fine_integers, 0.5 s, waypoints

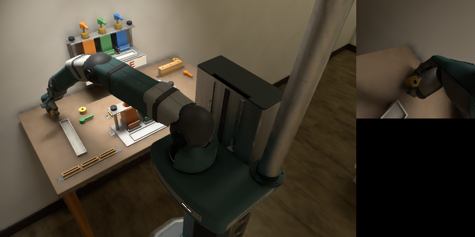R 264 -728 873, 0 0 -100, 25 -97 0, 28, tips 15 23 124, 21 66 125, 4 67 125. Base. Camera 400 370 1720, -46 -58 -67, -79 61 2
26382,-72841,87307,-31155,-3942,-13,2805,1498,2328,12402,2138,6577,12540,436,6689,12503,0,0,0

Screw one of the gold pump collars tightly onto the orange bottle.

26320,-63930,94970,-31192,-3869,57,1335,1610,3393,12177,2092,5793,12343,445,6385,12402,-7,0,3
